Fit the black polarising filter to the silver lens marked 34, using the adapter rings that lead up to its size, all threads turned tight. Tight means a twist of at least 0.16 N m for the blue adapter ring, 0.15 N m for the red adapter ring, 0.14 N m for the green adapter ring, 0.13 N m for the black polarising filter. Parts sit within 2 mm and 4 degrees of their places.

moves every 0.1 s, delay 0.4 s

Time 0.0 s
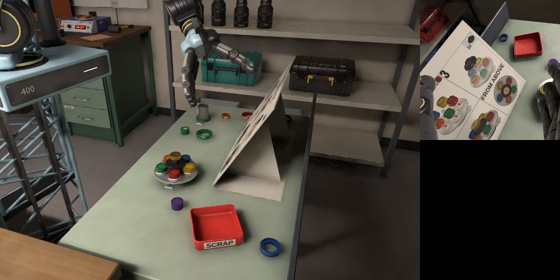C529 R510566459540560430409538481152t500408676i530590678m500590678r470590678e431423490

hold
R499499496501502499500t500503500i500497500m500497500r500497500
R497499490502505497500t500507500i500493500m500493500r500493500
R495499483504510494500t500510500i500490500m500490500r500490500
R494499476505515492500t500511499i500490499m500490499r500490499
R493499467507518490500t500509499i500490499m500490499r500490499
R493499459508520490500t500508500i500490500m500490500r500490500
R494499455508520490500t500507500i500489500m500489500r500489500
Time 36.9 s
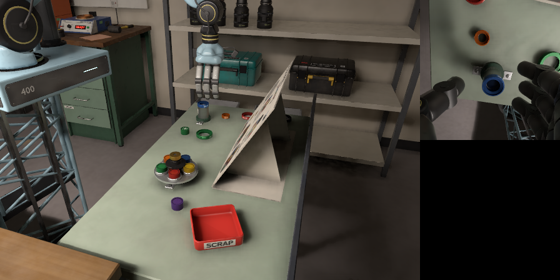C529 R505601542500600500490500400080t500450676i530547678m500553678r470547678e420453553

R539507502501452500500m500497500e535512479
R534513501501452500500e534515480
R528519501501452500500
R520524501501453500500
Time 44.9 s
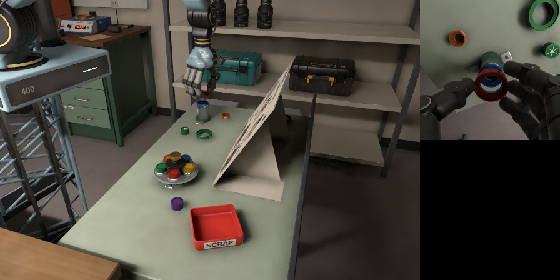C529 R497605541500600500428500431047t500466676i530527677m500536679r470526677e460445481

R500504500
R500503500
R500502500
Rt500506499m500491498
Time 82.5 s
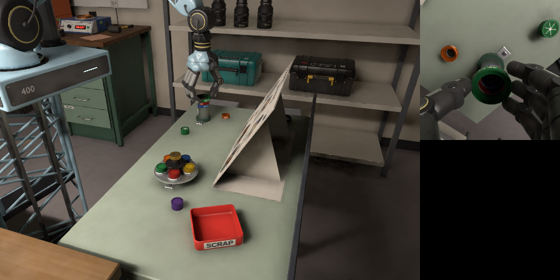C529 R497608542500600500406500466054t500463676i530531677m500540678r470531677e413463565

Rt500506499m500492499
R500500500500499500500t500502500i500501500m500497500
R500500500500497500500t500499500m500500499r500499500
R499500500500496500500m500501500r500501500
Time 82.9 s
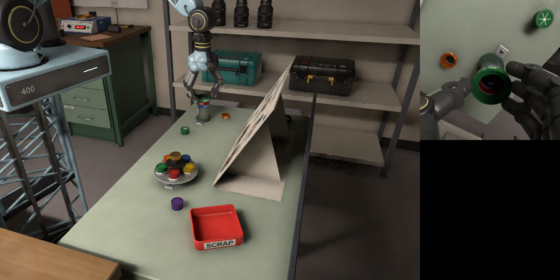C529 R497608542500600500403500476054t500463676i530530677m500540678r470529677e412464566

R499500500500494500500t500499500i500501500
R500500500500486500500t500499500m500501500r500502500e501497498
R500500500500477500500t500497500i500503500m500502500r500503500
R500500500500467500500t500493500i500509500m500506500r500508500
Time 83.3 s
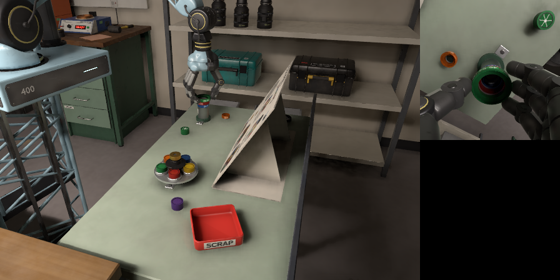C529 R497608542500600500404500473056t500462676i530531677m500541678r470530677e412464566

R500499500500459500500t500491500i500511501m500507500r500512501e509486485
R499499500501455500500t500494500i500510501m500505500
R499500501501455501500t500498500m500501500e510485482
R499499500500455501500m500499500
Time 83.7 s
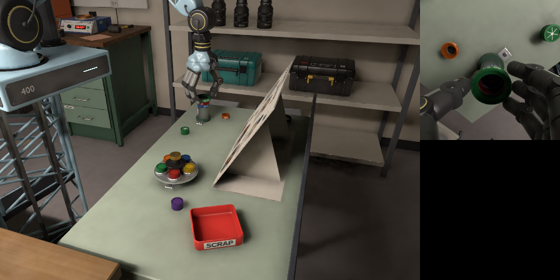C529 R497608542500600500418500442061t500459676i530534677m500543678r470533677e414461563

R499499501500454500500m500498500
R499500500500454500500m500497500r500501500
R499500499500453500500m500497500e512488481
R499500500500452501500
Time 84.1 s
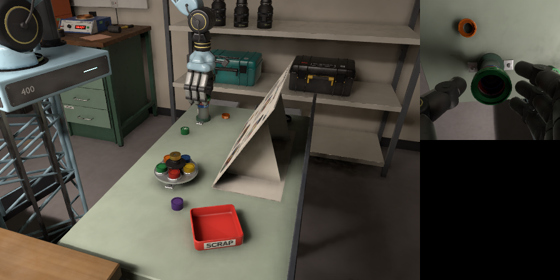C529 R496608542500600500465500406071t500454676i530543678m500548678r470543678e418456557

R498499500500451501500
R499499498501451501500e514488477
R499499498501451501500
R499500499500450501500
